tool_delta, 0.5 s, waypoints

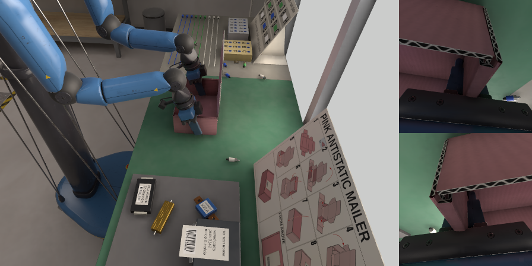R 3 710 699, 33 94 -3, 7 1 100, 14. L 20 710 928, 32 95 -3, 7 0 100, 13. Base. Camera 731, 1 72 69, 100 -1 0

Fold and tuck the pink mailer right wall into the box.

R501500502499499499553 L500500500500498499523 B500500500
